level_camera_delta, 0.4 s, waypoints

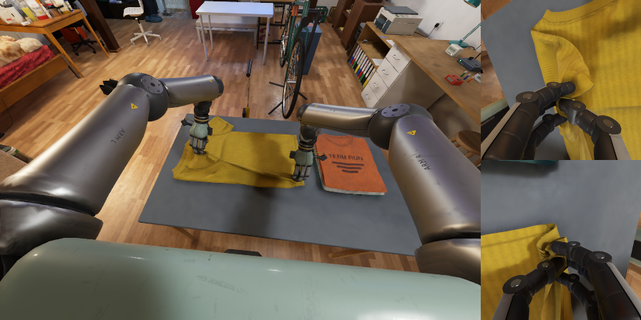R 269 677 373, -4 90 -43, -8 -43 -90, 0, tips 0 -5 144, 23 -3 143, 0 13 148, -23 -3 144. L -188 604 473, -17 92 -35, 41 39 83, 0, tips 0 6 143, 23 8 143, 0 -11 148, -23 4 144. Base. Head 5 55. Camera 734, 0 82 57, 100 0 0

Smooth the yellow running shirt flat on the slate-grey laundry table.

R498500482500500500499t500514493i500498499m500487495r500497498 L497500480500500500500t500488493i500500500m500514495r500502499 B517500500
